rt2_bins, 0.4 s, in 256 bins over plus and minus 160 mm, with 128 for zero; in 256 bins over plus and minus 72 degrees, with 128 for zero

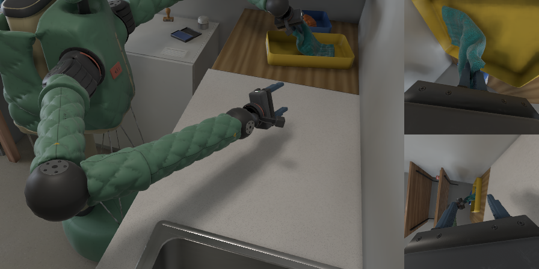R 738 -205 173, 59 80 -9, 28 -31 -91, 70. L 833 381 125, 53 50 -69, -85 29 -44, 8. Base. Camera 609 -1155 840, -9 74 -66, 99 13 2

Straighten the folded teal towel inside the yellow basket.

0 128 128 128 128 128 128 93 116 128 115 123 133 131 243 128 128 128
